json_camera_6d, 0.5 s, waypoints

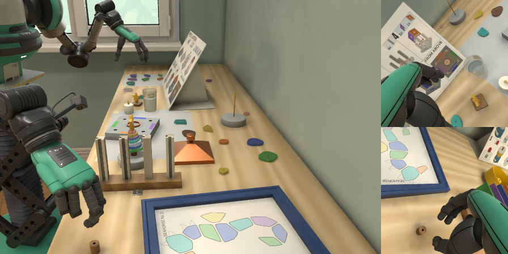R -193 155 587, -1 92 40, 83 23 -51, 28, tips 15 26 124, 24 68 125, 7 69 125, -10 40 66, -22 39 60. L -247 -276 1342, -5 91 40, -98 -12 14, 96, tips 15 12 123, 21 -106 124, 4 -106 125, -13 -107 122, -28 -104 102. Base. Camera 1268, 0 -92 -40
{"right": {"position": [-0.193, 0.155, 0.587], "rotation": [0.564, -0.326, 0.759, 0.826, 0.234, -0.514], "gripper": 0.028, "thumb": [0.015, 0.026, 0.124], "index": [0.024, 0.068, 0.125], "middle": [0.007, 0.069, 0.125], "ring": [-0.010, 0.040, 0.066], "little": [-0.022, 0.039, 0.060]}, "left": {"position": [-0.247, -0.276, 1.342], "rotation": [-0.175, 0.390, -0.904, -0.983, -0.117, 0.140], "gripper": 0.096, "thumb": [0.015, 0.012, 0.123], "index": [0.021, -0.106, 0.124], "middle": [0.004, -0.106, 0.125], "ring": [-0.013, -0.107, 0.122], "little": [-0.028, -0.104, 0.102]}, "base": [0.000, 0.000, 0.000]}

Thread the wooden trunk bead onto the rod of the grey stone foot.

{"right": {"position": [-0.193, 0.169, 0.594], "rotation": [0.564, -0.325, 0.759, 0.825, 0.234, -0.514], "gripper": 0.027, "thumb": [0.015, 0.026, 0.124], "index": [0.024, 0.067, 0.125], "middle": [0.007, 0.068, 0.125], "ring": [-0.010, 0.040, 0.066], "little": [-0.021, 0.039, 0.060]}, "left": {"position": [-0.247, -0.276, 1.342], "rotation": [-0.175, 0.391, -0.904, -0.983, -0.116, 0.140], "gripper": 0.096, "thumb": [0.015, 0.012, 0.123], "index": [0.021, -0.106, 0.124], "middle": [0.004, -0.106, 0.125], "ring": [-0.013, -0.107, 0.122], "little": [-0.028, -0.104, 0.102]}, "base": [0.000, 0.000, 0.000]}
